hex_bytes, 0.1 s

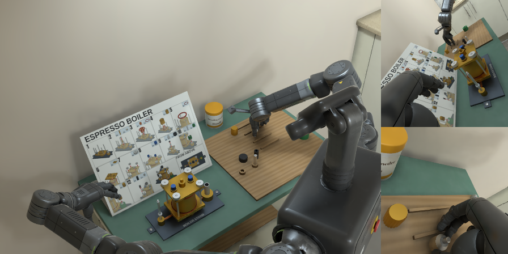R 187 1248 1375, 0 100 -1, 15 1 99, 24, tips 15 27 125, 24 70 126, 7 62 126, -10 40 67, -22 39 59. L -318 1072 858, 19 96 21, -61 28 -74, 96, tips 15 12 123, 21 -106 124, 4 -106 125, -13 -107 122, -28 -104 102. Base. Camera 1281, -4 66 75, 100 6 0

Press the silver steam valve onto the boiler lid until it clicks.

800800800800800800EF080B8487DF7FF7E67F27F47E17E78008007E68017FF7D7800800800800800800000800800800800800800800800800800800800800800800800800800
